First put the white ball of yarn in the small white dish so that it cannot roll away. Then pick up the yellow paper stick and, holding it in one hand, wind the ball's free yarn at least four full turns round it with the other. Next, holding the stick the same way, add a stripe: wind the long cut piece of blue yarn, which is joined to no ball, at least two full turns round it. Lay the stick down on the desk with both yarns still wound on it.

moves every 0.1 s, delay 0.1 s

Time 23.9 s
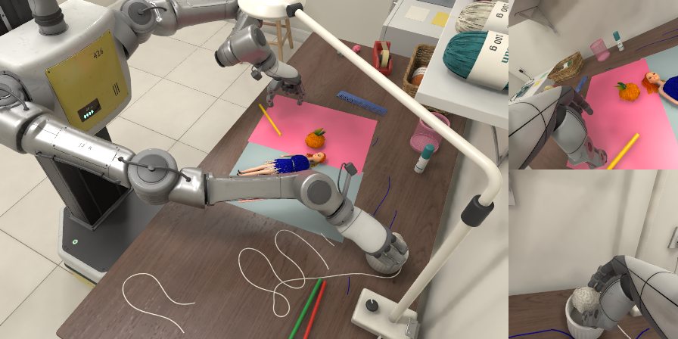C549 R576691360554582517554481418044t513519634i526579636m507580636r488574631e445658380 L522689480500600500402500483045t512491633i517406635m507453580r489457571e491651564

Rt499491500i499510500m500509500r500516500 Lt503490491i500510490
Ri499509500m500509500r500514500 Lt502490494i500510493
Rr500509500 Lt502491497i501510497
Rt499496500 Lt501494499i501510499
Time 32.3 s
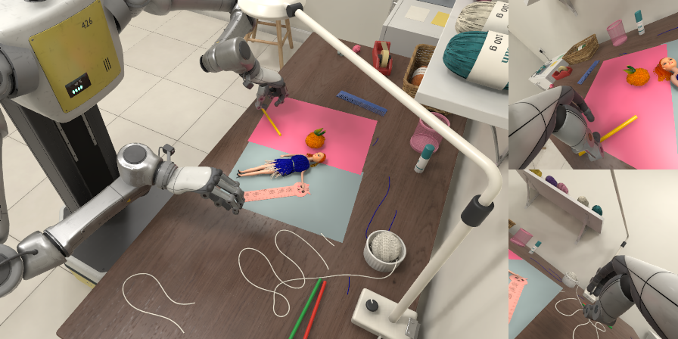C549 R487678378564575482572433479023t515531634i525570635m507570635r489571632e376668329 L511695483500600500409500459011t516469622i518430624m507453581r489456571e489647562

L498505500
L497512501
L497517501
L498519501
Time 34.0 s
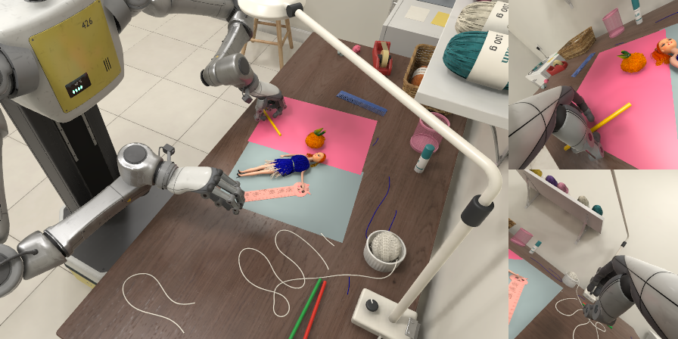C549 R487678378564575482572434479024t515531634i525571635m507570635r489571632e376668329 L511707483500600500409500459011t516469622i518430624m507453581r489456571e487654562

L499504501
L499504500
L499499500i499500501
hold
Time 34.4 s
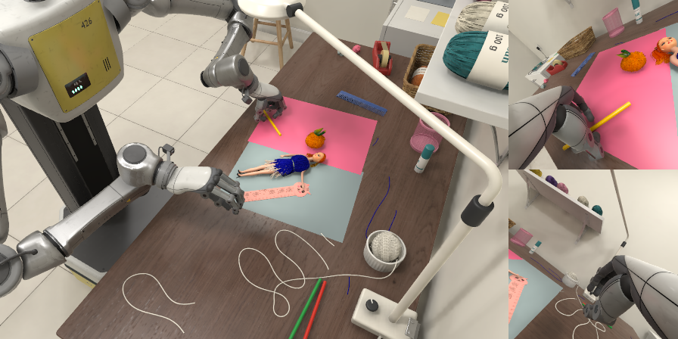C549 R487678378564575482572434479024t515531634i525571635m507570635r489571632e376667329 L511708483501600499409500459011t517469622i518430623m507453581r489456571e486654562

hold
hold
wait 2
L499498500501500501500
L500497500
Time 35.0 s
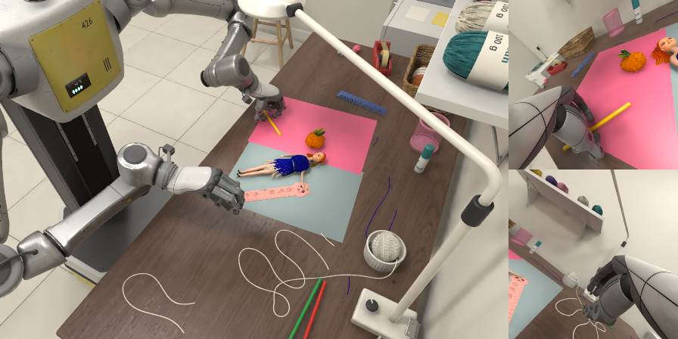C549 R487678378564575482572434479024t515531634i525571635m507570635r489571632e376668329 L511707483500600500409500459010t517469622i518430624m507453580r489456571e486654562

hold
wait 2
L499498500
hold
hold
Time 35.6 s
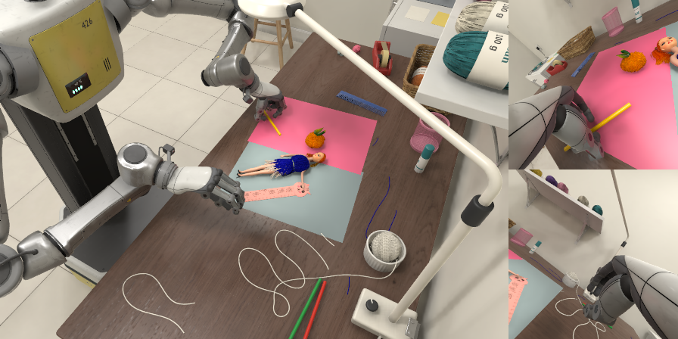C549 R487678378564575482572434479024t515531634i525571635m507570635r489571632e376668329 L511707483499600500409500459011t517469622i518430624m507453580r489456571e487654561

hold
Lt501496500i501504500
Lt501495500i501506500
Lt501495500
Lt501495500i501506500
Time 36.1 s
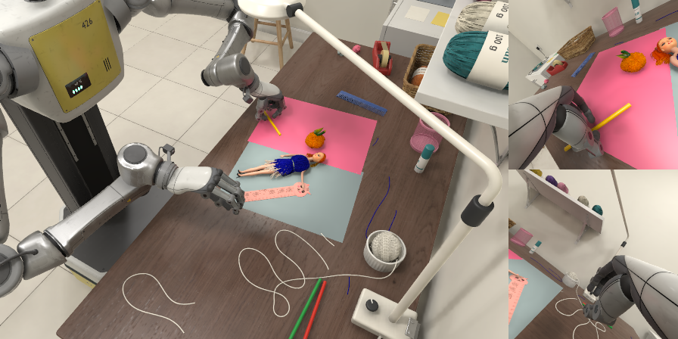C549 R487678378564575482572434479024t515531634i525571635m507570635r489571632e376668329 L511707483500600500409500459005t517465622i519434624m507453580r489456571e487654561

Lt501495500i501506500
Lt501495500i500506500
Lt501495500i500506499
Lt501495500i500505499
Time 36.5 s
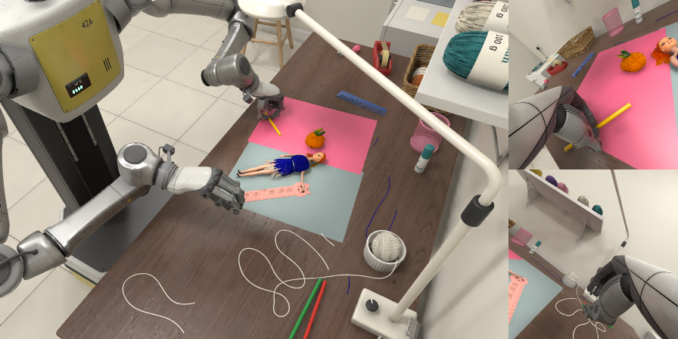C549 R487678378564575482572434479024t515531634i525571635m507570635r489571632e376668329 L511707483500600500409500459000t518459622i519440624m507453580r489456571e487654561

Lt500499499i500501499
Lt500496498i501504498m500500499r500500499
Lt500495498i501506497m500500496r500500497
L499499500
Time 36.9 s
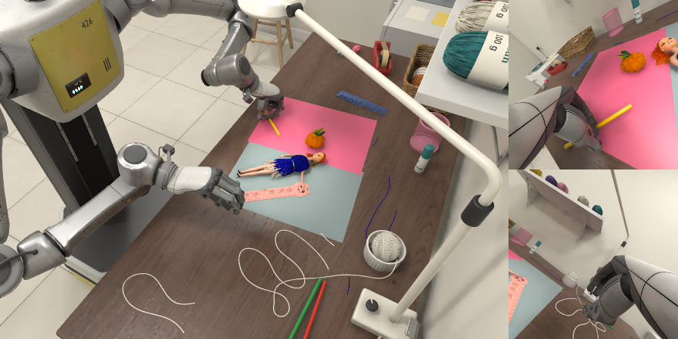C549 R487678378564575482572434479024t515531634i525571635m507570635r489571632e376668329 L511707483500600500409500459000t518459623i519441624m507453580r489456571e487654561

Lt501494498m500500496r500500497
L499500500m500500497r500500497
L499502500t501494497m500500497r500500497
L499503500m500500497r500500497
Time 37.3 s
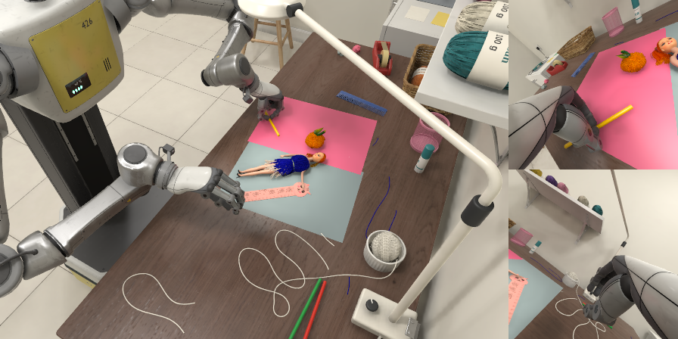C549 R487678378564575482572434479024t515531634i525571635m507570635r489571632e376668329 L511707483500600500409500459000t518459623i519442624m507453575r489456567e487654561

hold
Lm500500497r500499497
hold
L499500501
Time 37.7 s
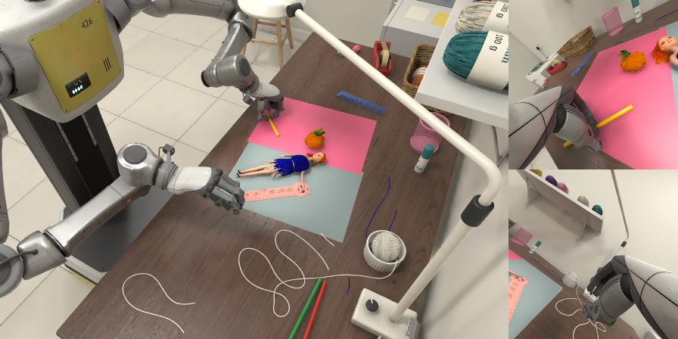C549 R487678378564575482572434479024t515531634i525571635m507570635r489571632e376668329 L511707483500600500409500459000t518459622i519442624m507453572r489456564e487654561

L499497501m500499498r500499499
L499494500
L499491500
L499488500
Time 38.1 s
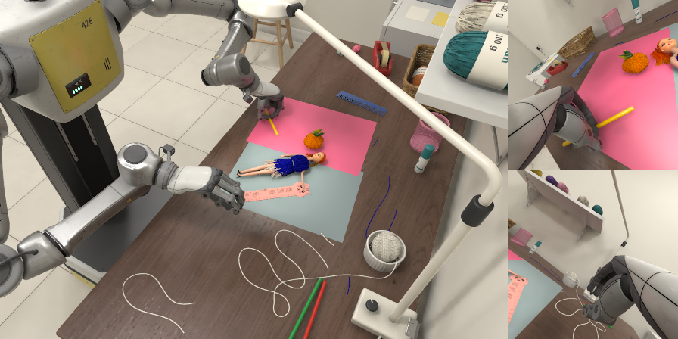C549 R487678378564575482572434479024t515531634i525571635m507570635r489571632e376668329 L511706483500600500409500459000t518459622i519442624m507452569r489454562e487654561

L499487500
L499489500
hold
hold
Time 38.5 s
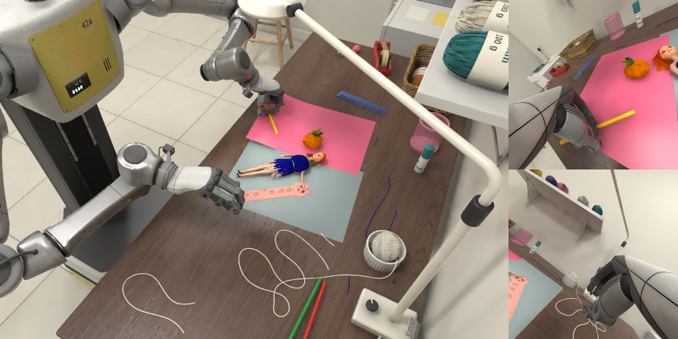C549 R487678378564575482572434479024t515531634i525571635m507570635r489571632e376668329 L511702483500600500409500459000t518459622i519442624m507452569r489454562e487652561

hold
hold
hold
hold
L500504501
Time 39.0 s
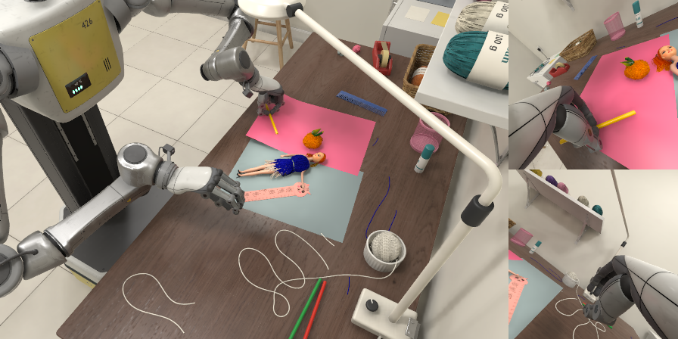C549 R487678378564575482572434479024t515531634i525571635m507570635r489571632e376668329 L511702483500600500409500459000t518459622i519442624m507452569r489454562e487652561

L501509501
L501511501
L501509501
L500506501
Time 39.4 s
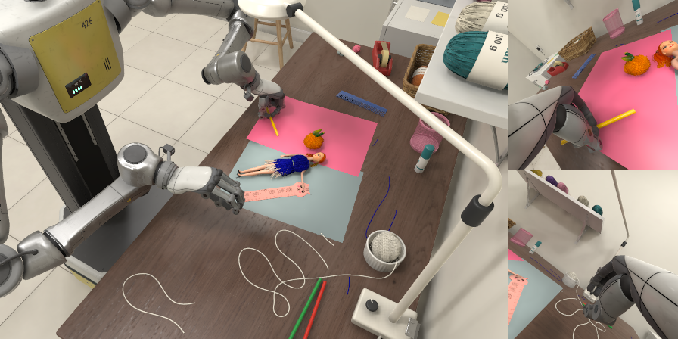C549 R487678378564575482572434479024t515531634i525571635m507570635r489571632e376668329 L511705484499600500409500459000t518459622i519442624m507452569r489454562e487653562

hold
L499500500
L499500500
hold
hold
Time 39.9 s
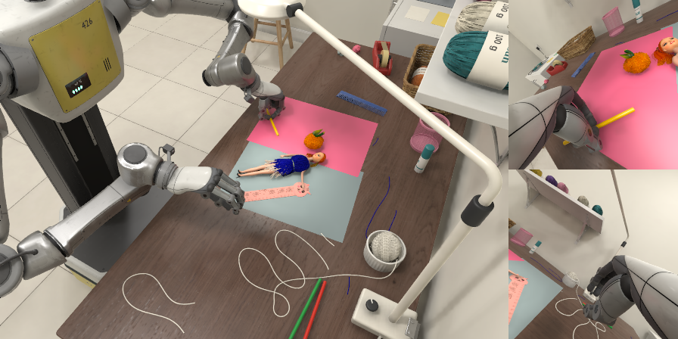C549 R487678378564575482572434479024t515531634i525571635m507570635r489571632e376668329 L512707484500600500409500459000t518459622i519442624m507452569r489454562e486654562

Lt501496499i501504498
Lt500499499i500501499
Lt500501500i500499500
hold
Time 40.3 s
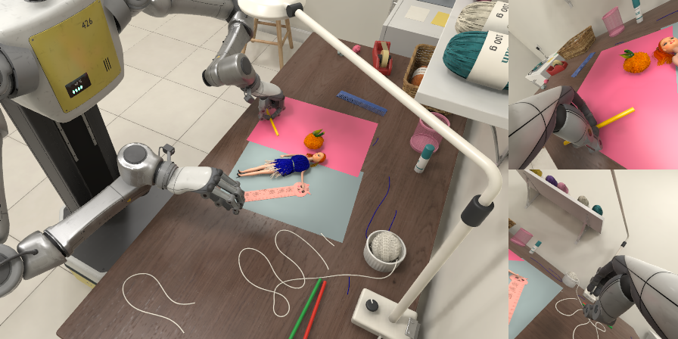C549 R487678378564575482572434479024t515531634i525571635m507570635r489571632e376668329 L512707484500600500409500459000t518459622i519442624m507452569r489454562e486654562

Lt500501500i500499500
Lt500502500i500498500
Lt499504500i499496500m500500502r500501501
Lt499506500i499493500r500501505
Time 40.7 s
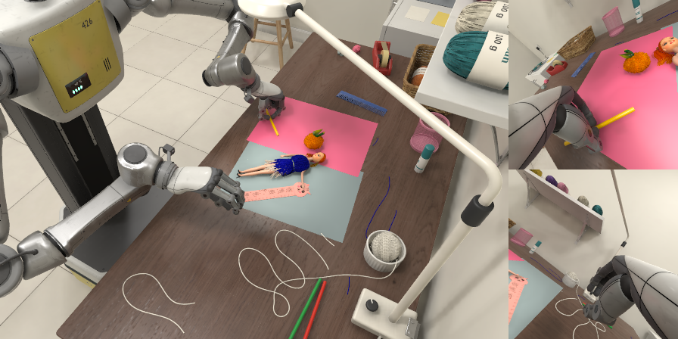C549 R487678378564575482572434479024t515531634i525571635m507570635r489571632e376668329 L512707484500600500409500459000t518460622i519440624m507452569r489454562e486654562

Lt499504500m500500507r500501506
Lm500500503r500501506
Lm500501507r500501504
Lr500501503
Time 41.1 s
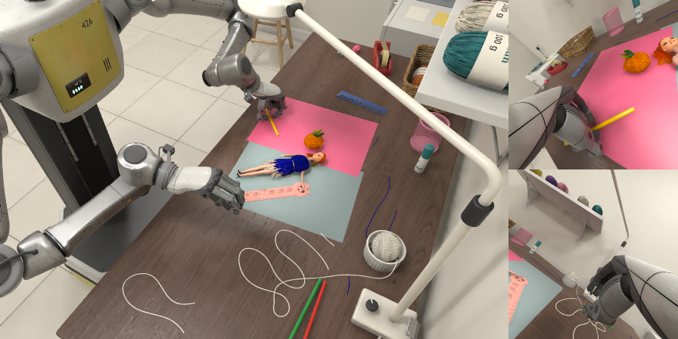C549 R487678378564575482572434479024t515531634i525571635m507570635r489571632e376668329 L512707484500600500409500459006t517465622i518433624m507452575r489456568e486654562

hold
Lm500500502
hold
L499499500500501500500
L499498501501508498500
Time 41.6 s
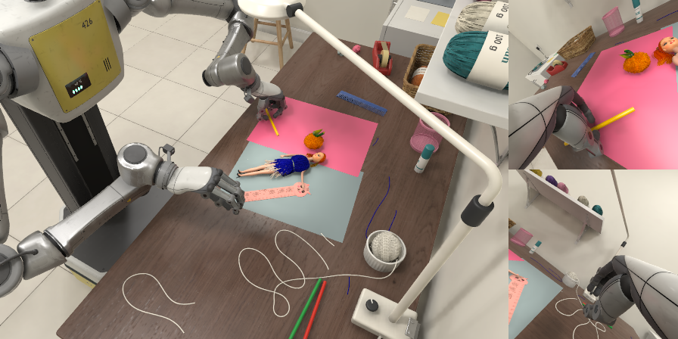C549 R487678378564575482572434479024t515531634i525571635m507570635r489571632e376668329 L512707484500600500409500459006t517465622i518433624m507454579r489457571e486654562

L499497503501514496500e498487510
L499498502501511496500
hold
hold
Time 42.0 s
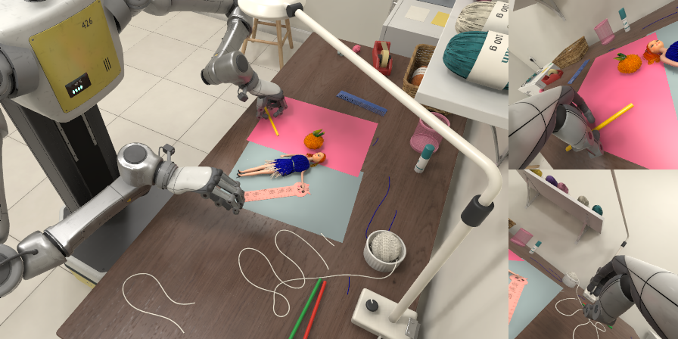C549 R487678378564575482572434479024t515531634i525571635m507570635r489571632e376667329 L512706485504600502404504473006t517465622i518433624m507454580r489457571e486651565

hold
Lt500498500i500502500
Lt501495500i501506500
hold
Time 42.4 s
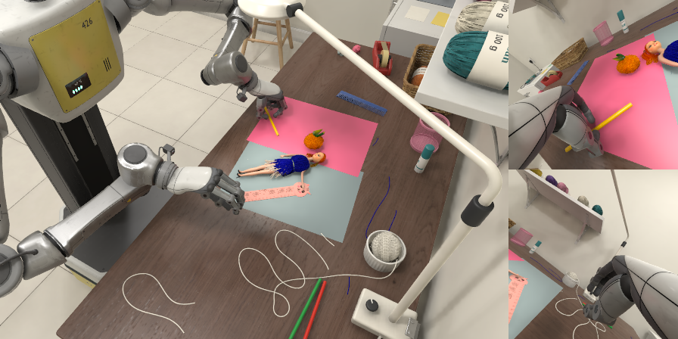C549 R487678378564575482572434479024t515531634i525571635m507570635r489571632e376668329 L512706484504600502404504473005t517465622i518434624m507454580r489457571e486651565

Lt501495500i501506500
Lt501495500i501506500
Lt501495500i501506499
Lt501495500i500504499
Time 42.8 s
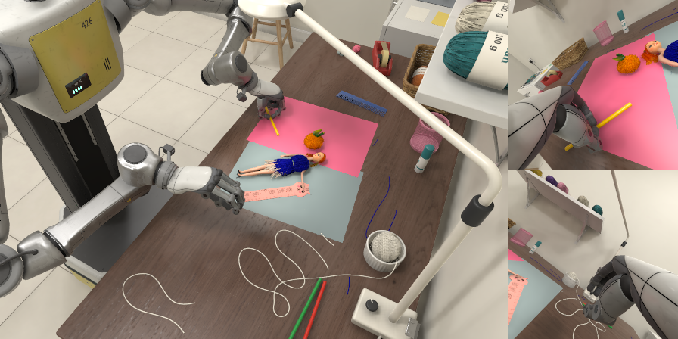C549 R487678378564575482572434479024t515531634i525571635m507570635r489571632e376668329 L512706484504600502404504473000t518459622i520441625m507453580r489457571e486651565

L499499501t500498499i500503498
Lt501495498i501506497m500500498r500499498
Lt501495497m500500496r500500497
Lt501493497i501506497r500500497
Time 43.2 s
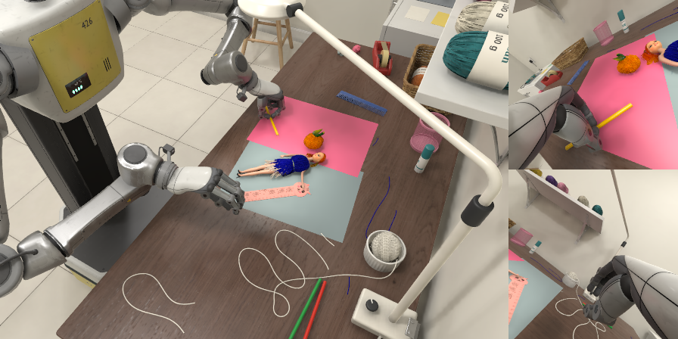C549 R487678378564575482572434479024t515531634i525571635m507570635r489571632e376668329 L512706485504600502404504473000t518459623i520442624m507453579r489456570e485651565

Lt501493497m500500497r500500497
L499502500m500500497r500500497
L499505500
Lt501493498m500500497r500499497
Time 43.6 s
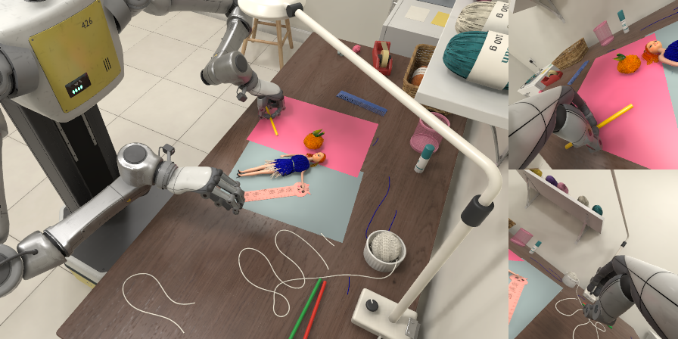C549 R487678378564575482572434479024t515531634i525571635m507570635r489571632e376667329 L512707485504600502404505473000t518459622i520442624m507453574r489456566e485651565

hold
Lt501494498m500500497r500499498
Lm500499498r500499498
L499500500
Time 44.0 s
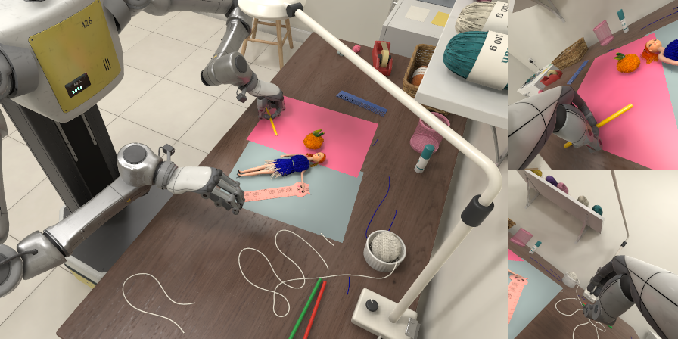C549 R487678378564575482572434479024t515531634i525571635m507570635r489571632e376668329 L512707485504600502404504473000t518459622i519442624m507453571r489455563e485651565

L499497500
L500494500
L499491500
L499491500
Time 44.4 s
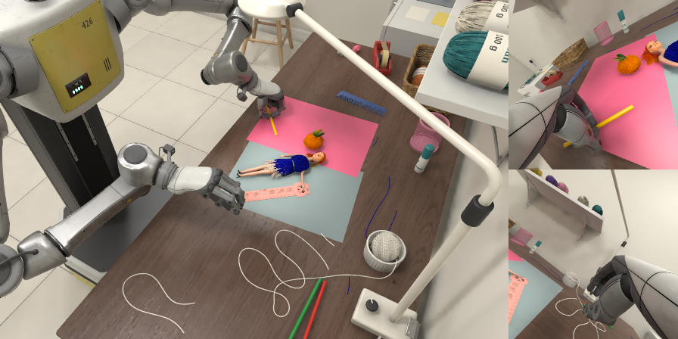C549 R487678378564575482572434479024t515531634i525571635m507570635r489571632e376668329 L512706485504600502404504473000t518459623i519442624m507452570r489455562e485651565

L499492500
L499494500
hold
hold
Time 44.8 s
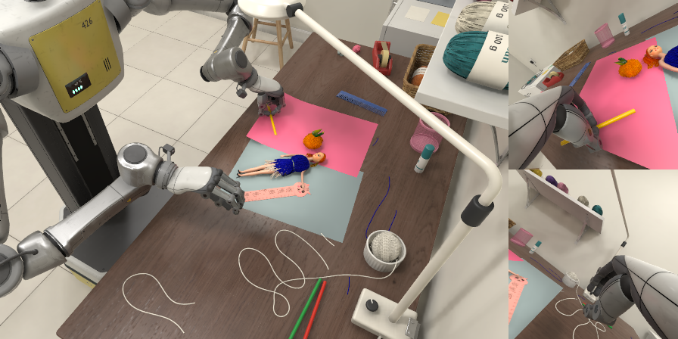C549 R487678378564575482572434479024t515531634i525571635m507570635r489571632e376668329 L512703484504600502404504473000t518459623i519442624m507452570r489455562e486650565

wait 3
L499503500
L499506500
L499507500
L500506500500500501500
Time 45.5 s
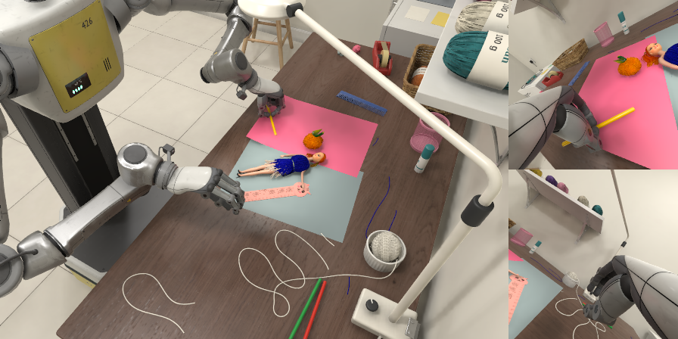C549 R487678378564575482572434479024t515531634i525571635m507570635r489571632e376668329 L512705484504600502404504473000t518459623i519442624m507452570r489455562e486650565

L500504500499502503500
L500501500498505504500
hold
L499499501
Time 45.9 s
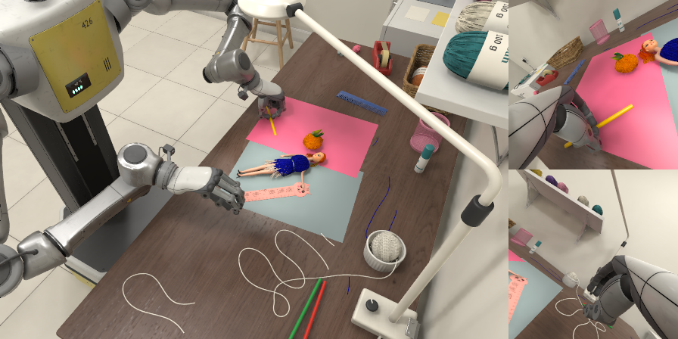C549 R487678378564575482572434479024t515531634i525571635m507570635r489571632e376668329 L512707484500600500403500477000t518459623i519441624m507452570r489455562e485650567

hold
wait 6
Lt500495498i500505498m500500499
Lt500498499i500502499m500500499
Lt500501500i500499500m500500501
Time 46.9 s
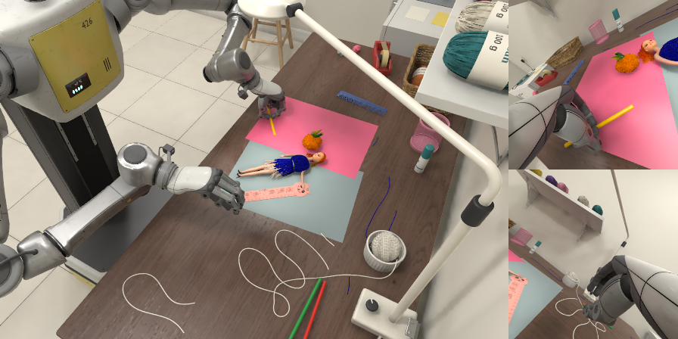C549 R487678378564575482572434479024t515531634i525571635m507570635r489571632e376668329 L512707485500600500403500477000t518459623i519441624m507452570r489455562e485649568

Lm500500501
Lt500501500i500498500
Lt500502500i500498500
Lt500503500i500496500m500500502r500501502
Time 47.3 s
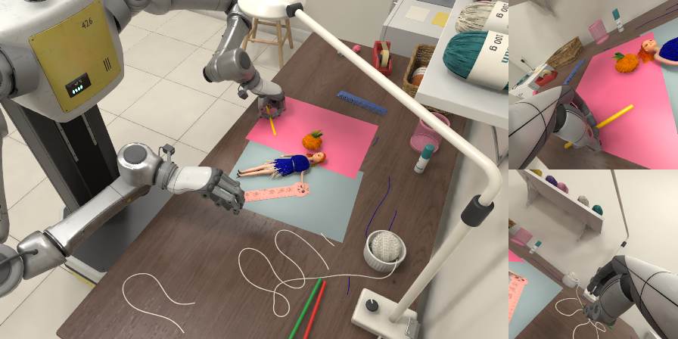C549 R487678378564575482572434479024t515531634i525571635m507570635r489571632e376668329 L512707485500600500403500477000t518460623i519440624m507452571r489455562e485649568

Lt499505500i499494500m500501505r500501505
Lm499500506r500501506
Lm499500506r500501506
Lm500500502r500501504
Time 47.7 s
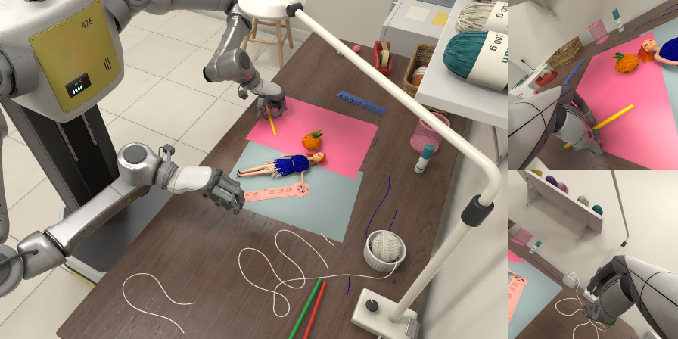C549 R487678378564575482572434479024t515531634i525571635m507570635r489571632e376668329 L512707485500600500403500477004t517464623i519435624m507453575r489456566e485649567

Li500500499m500500502r500501503
Lm500500502
Lr500500501
Lt500499500m500500502
hold
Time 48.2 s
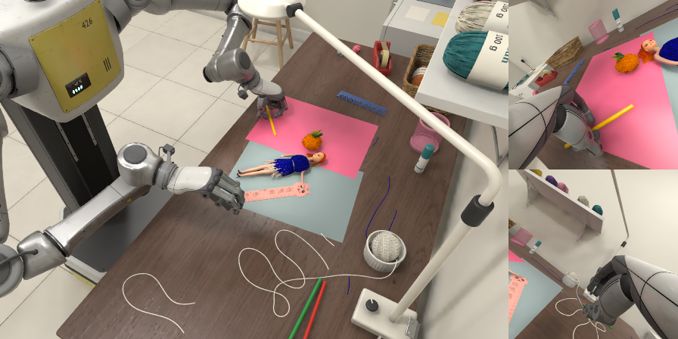C549 R487678378564575482572434479024t515531634i525571635m507570635r489571632e376668329 L512707485500600500403500477005t517465623i518433624m507453580r489457571e485649567

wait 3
L501499500
L504499501
L507499502
L509499502
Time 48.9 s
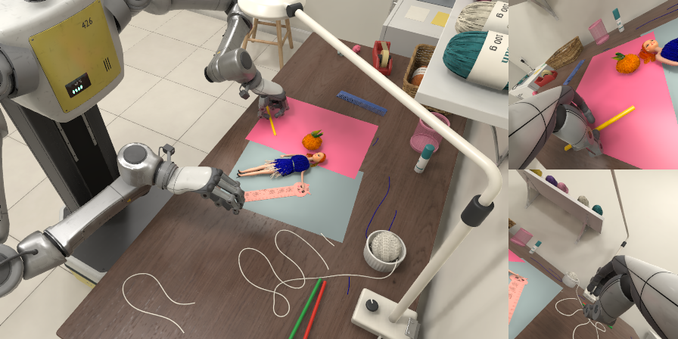C549 R487678378564575482572434479024t515531634i525571635m507570635r489571632e376668329 L513707485500600500403500477004t517464623i518434624m507453580r489457571e485649568

L511499503
L512499503
L512499503
L513499503e502493500
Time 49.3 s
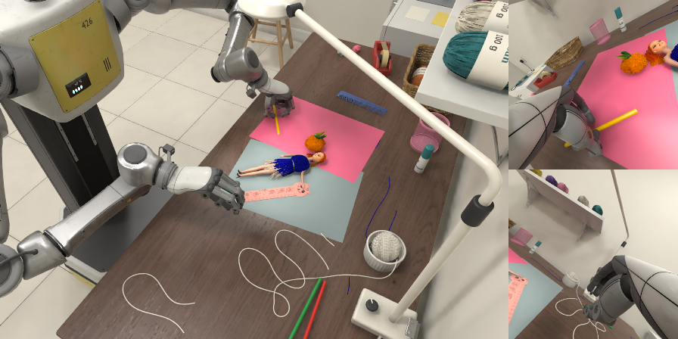C549 R487678378564575482572434479024t515531634i525571635m507570635r489571632e376668329 L518707486500600500403500477004t517464623i518434624m507453580r489457571e485647568

L511498503
L509498502
L506499501
L504499501
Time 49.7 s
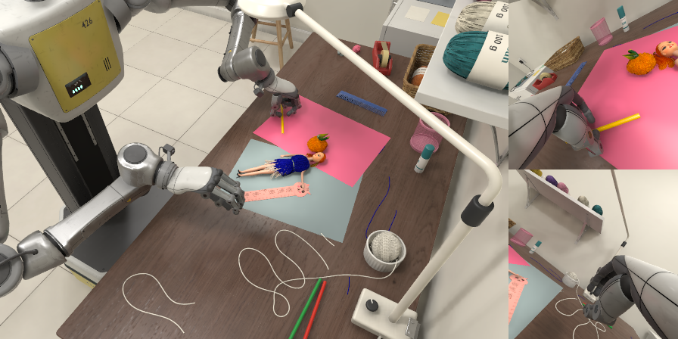C549 R487678378564575482572434479024t515531634i525571635m507570635r489571632e376667329 L523707487500600500403500477004t517464623i518434624m507453580r489457571e485645569

hold
hold
hold
L497499499
